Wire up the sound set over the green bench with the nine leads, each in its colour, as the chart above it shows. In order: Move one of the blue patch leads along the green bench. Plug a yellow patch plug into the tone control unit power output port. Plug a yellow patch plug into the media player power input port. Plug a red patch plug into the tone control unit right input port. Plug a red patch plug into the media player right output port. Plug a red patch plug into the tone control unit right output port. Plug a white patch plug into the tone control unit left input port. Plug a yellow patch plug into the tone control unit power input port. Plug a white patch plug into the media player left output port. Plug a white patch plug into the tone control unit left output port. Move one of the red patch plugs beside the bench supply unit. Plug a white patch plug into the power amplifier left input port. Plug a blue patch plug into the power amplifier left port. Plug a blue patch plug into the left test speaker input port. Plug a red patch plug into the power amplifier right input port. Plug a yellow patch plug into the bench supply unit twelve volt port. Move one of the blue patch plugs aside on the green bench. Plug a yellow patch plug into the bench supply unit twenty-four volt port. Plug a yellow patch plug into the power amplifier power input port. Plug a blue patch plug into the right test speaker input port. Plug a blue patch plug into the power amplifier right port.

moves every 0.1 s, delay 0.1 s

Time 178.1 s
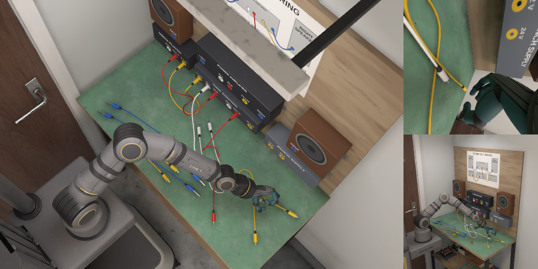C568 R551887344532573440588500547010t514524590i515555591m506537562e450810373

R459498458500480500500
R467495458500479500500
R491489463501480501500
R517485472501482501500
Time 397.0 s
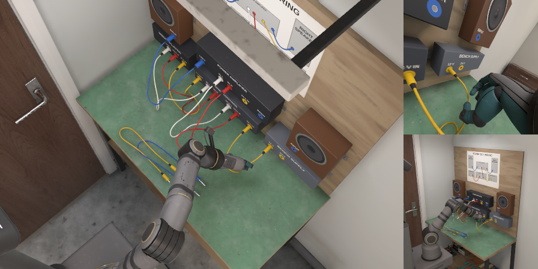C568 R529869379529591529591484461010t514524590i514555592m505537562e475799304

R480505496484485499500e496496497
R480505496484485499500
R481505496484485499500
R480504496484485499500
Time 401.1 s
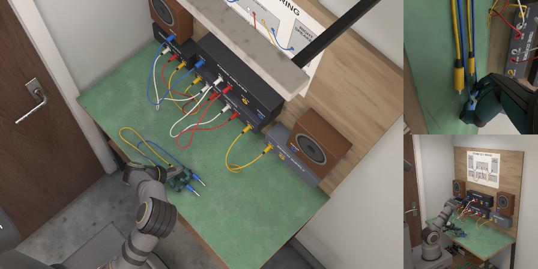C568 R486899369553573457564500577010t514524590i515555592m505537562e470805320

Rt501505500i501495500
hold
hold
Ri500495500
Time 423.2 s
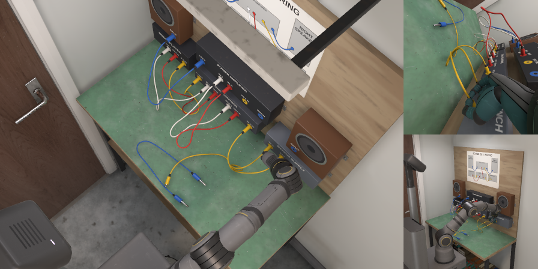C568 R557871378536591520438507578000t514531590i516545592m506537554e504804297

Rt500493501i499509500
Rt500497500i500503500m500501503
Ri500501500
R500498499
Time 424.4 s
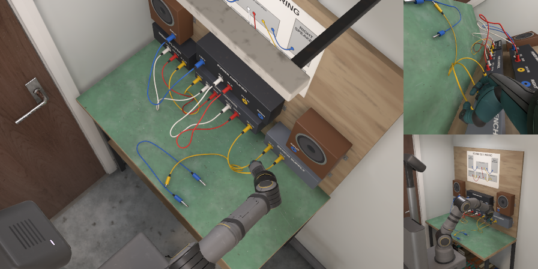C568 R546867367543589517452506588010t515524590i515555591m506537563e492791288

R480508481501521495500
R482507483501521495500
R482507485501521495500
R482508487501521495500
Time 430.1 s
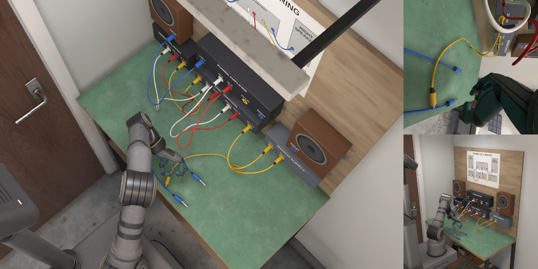C568 R474881372495574432600500492010t515524590i515555591m506537563e458800337

R492519513500509500500
R496520507500504500500
R499517502
R501511500
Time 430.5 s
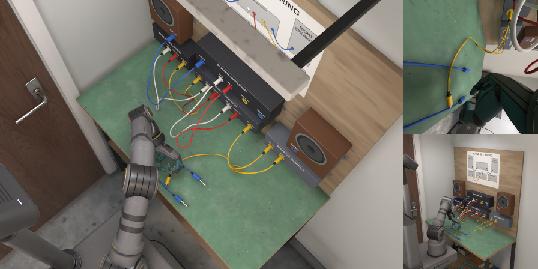C568 R471887376487573433598500481010t515524590i515555591m506537563e458808344

R501507499
R501503500501500500500
hold
hold
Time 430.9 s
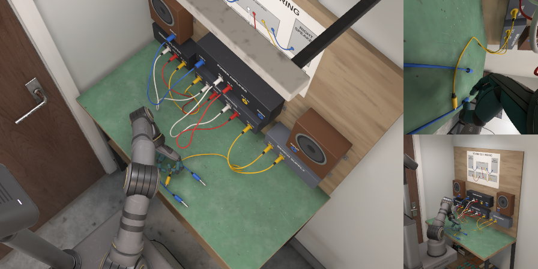C568 R471890376487573433598500481010t515524590i515555591m506537563e459810346

R501500499
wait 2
R501506499
R500513499
R500516499
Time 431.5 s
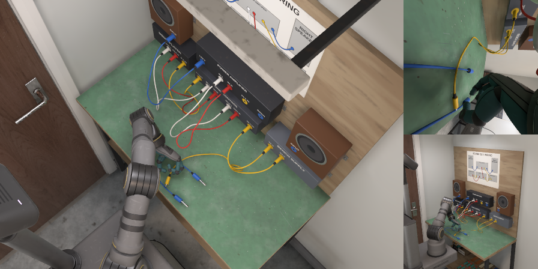C568 R471891376487573433598500481010t515524590i515555591m506537563e459810346

R501514500
R501512499
R501510499
R501509499
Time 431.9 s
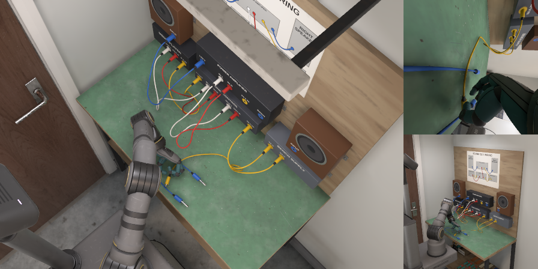C568 R471897376487573433598500481010t515524590i515555591m506537563e459813348

R501508499
hold
R501502499
hold
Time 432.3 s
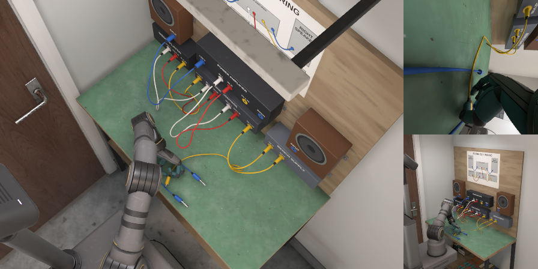C568 R471899376487573433598500481010t514524590i515555591m506537563e459815348

Rt500505500i500495500
hold
hold
Ri501495500
hold
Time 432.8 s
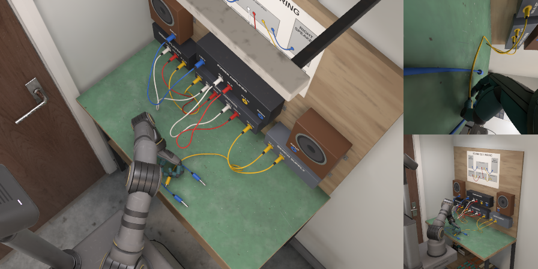C568 R471899376487573433598500481004t514528590i515551591m506537563e460815348

Rt500501500i500495500
Rt500502500i500495500
Rt500498500i500499500
Rt501506497i501494497m500500499
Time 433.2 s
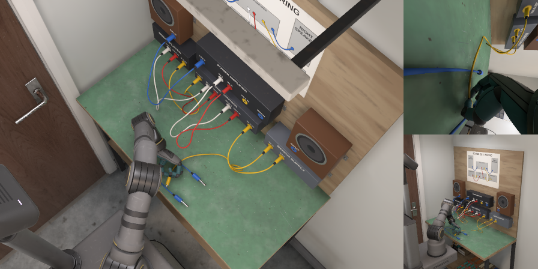C568 R472899376487573433598500481000t514529590i515547592m506537563e460815348

Rt502513493i503488492m500500497
Rt503518490i504484489
Rm500500497
R501498500m500500497
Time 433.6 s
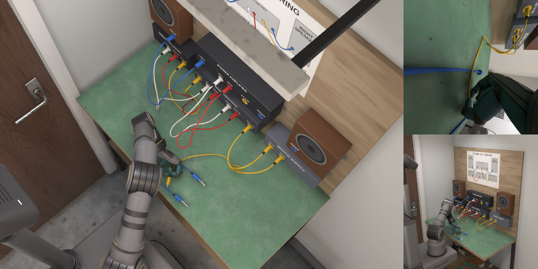C568 R471899376487573433598500481000t515530590i516546591m506537560e460815348

R501494501i504484489
R501488502t503518489i504483489m500500497
R502482504t502515492i503486492
R503479505t501511494i502490494m500500497
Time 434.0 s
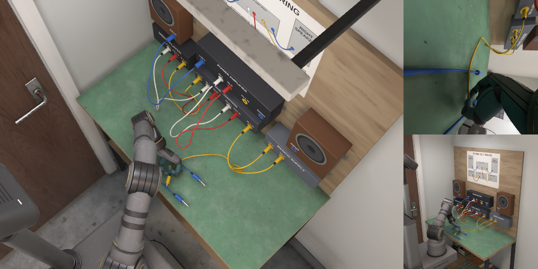C568 R471897376487573433598500481000t515530591i516545592m506537557e459814348

R503478506t501510495i502491495
R503482504m500500498
R502489502m500500498
hold
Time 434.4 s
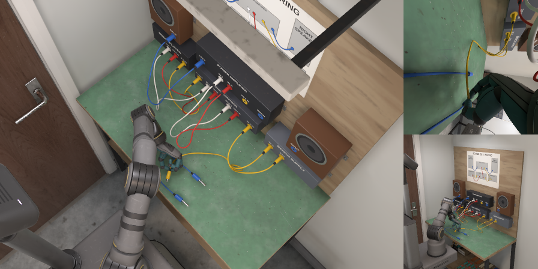C568 R472890378487573433598500481000t514530591i516545592m506537554e459812347

hold
hold
R505497493500496500500
R510493486500493500500
R515489477500488500500
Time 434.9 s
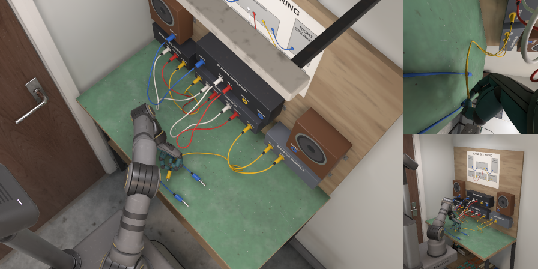C568 R473889378488573433598500482000t514530591i516545592m506537553e459811346

R520486471500485500500
R525482467500482500500
R529478467500480500500t502512494i502489493m500501500
R531474474502479501500t502514493i502488492
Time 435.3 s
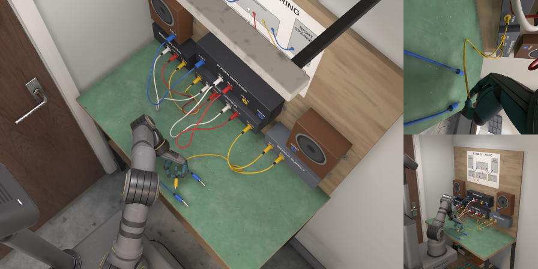C568 R478886371497573432600500496000t514530591i516545592m506537553e460801337

R533471482505479501500t503515491i503486490
R535466493507480502500t503517490i503484489
R537463502508480503500t504518488i503483487
R536462511508480504500t504519487i504482486
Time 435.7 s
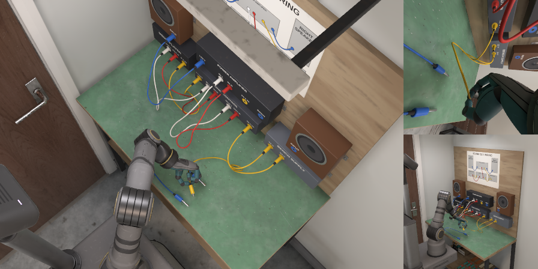C568 R491875362515577438597501524000t513531591i516545593m506538553e457789321

R533463517507480504500
R523472517505479501500
R514481513503478498500
R508488510501478496500
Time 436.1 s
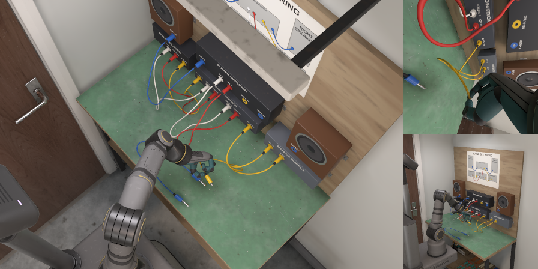C568 R502864367523582448590502544000t513531591i516545593m506538553e453784310

R506490509501478496500t504516491i503485489m500500499
R505490510502478496500t503511494i502489493
R505491510502478496500t503510495i502490494
R505490511502478496500
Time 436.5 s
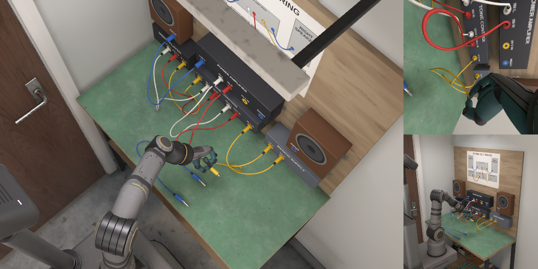C568 R506859372542581460572497569000t513531591i516545593m506538552e449782305

R505490512503479497500
R505490514503479497500
R505490514503478497500
R506490515503478497500
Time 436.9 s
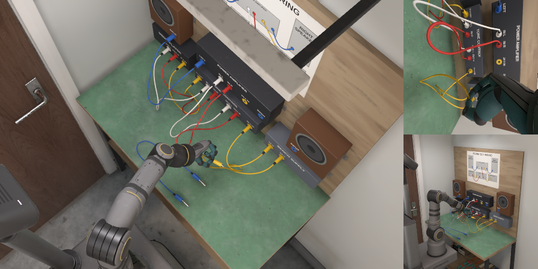C568 R507856376553580473554493584000t513531591i515545593m506538552e445781300

R506489514504478498500
R506489514504478498500
R506489514504478498500t503512493i503488492m500500501
R506490514504478498500t503510495i502490494
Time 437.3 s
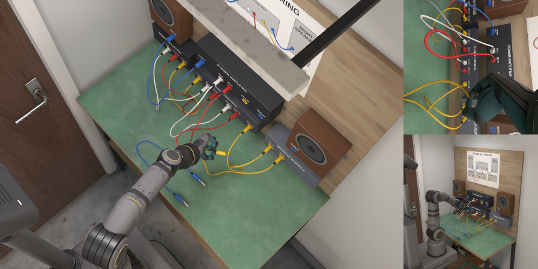C568 R509852382561579493527488596000t513531591i515545593m506538552e443781297

R506490514504478499500
R506490514504478499500
R507489514504478499500
R507488514505478499500i501490493
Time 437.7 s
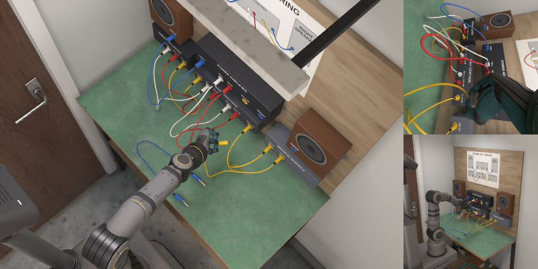C568 R511849387562578511503483599000t513531591i516545593m506538553e444781297

R507489514505478500500
R507489514505478500500
R508489515504478500500
R508489514504479500500
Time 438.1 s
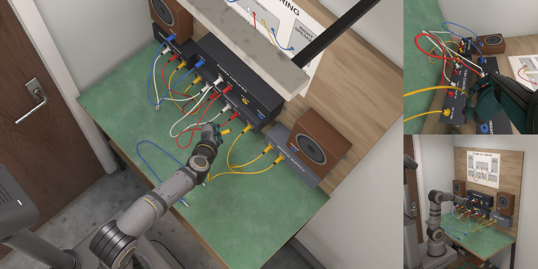C568 R513845393557576531477478595000t513531591i517545593m506538553e449782300

R508490514504479501500
R508490514504479501500t503511493i501489492
R507491514504479502500t502510494i500490493
R506493511504480502500
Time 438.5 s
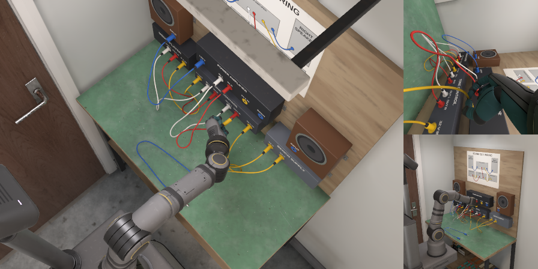C568 R515841400544574550451474583000t513531591i517545593m506538553e457783304

R506495508503483502500t503513493i502488492
R509496509503489501500t504514492i502486490
R511496513502494500500t504511494i502489492
R512498514t504513493i502487491
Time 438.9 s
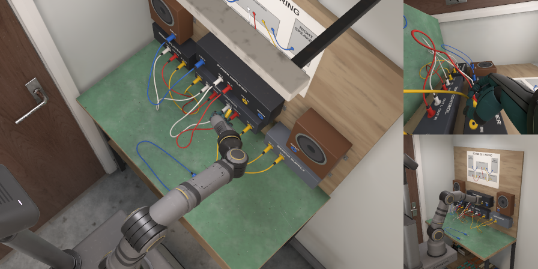C568 R516839403532573560436470570000t512532590i517544592m506538553e465787309

R511499512t504515491i503486489
R509500508t505516490i504484488
R506500504t504515491i503485489
R503500502t504511494i503489492m500500499
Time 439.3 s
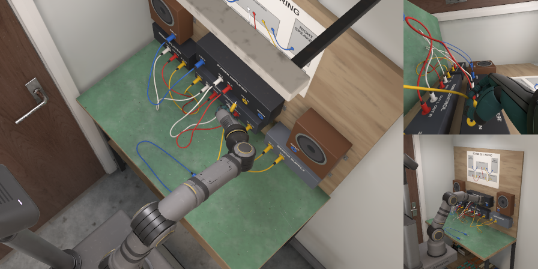C568 R520838408530573562433469568000t512532590i516544592m506538553e470790312

Rt504508496i502491494
hold
hold
hold
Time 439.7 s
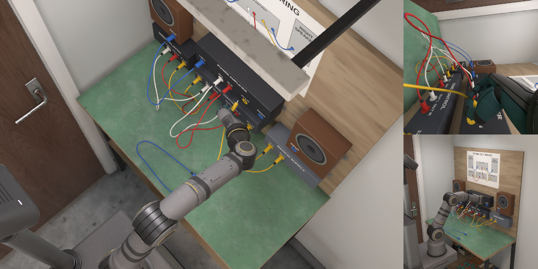C568 R521838409530572562433469568000t512532590i516544592m506538552e470790313

hold
hold
hold
hold
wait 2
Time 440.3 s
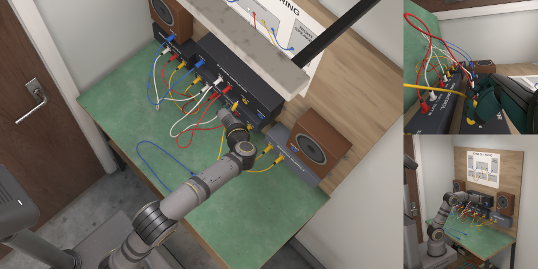C568 R521838409530572562433469568000t512532590i516544592m506538552e470790313

hold
R501500500498502502500
R502501501495504503500
R503501501492506505500
R503502502490508506500
R503503502488510507500
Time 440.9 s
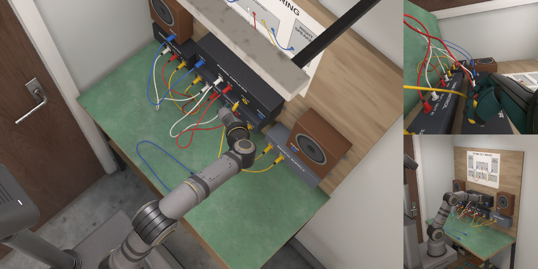C568 R522839409530576557437471572000t512532590i516544592m506538552e470790313

R503503502487511507500
R502503502489510506500
R502502501491508505500
R502502501494506503500
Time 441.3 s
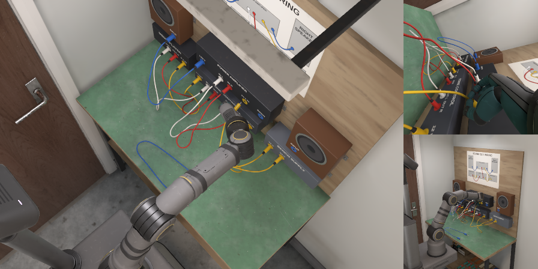C568 R522840409529586542449477583000t512532590i516544592m506538552e469791316

R502501500496504502500
hold
R501500499499501501500
hold
